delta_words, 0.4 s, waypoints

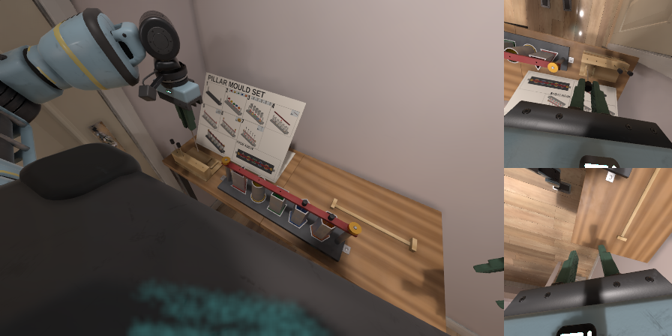R 407 341 28, 0 100 0, 6 0 100, 38. L -183 306 414, 0 100 0, -83 0 55, 13. Base. Head 28 51. Camera 552, 0 77 63, 100 0 0

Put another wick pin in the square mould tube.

R right 0 L right 132 up 12 near 74 tipaway 0 close 6 B500500500 E499500
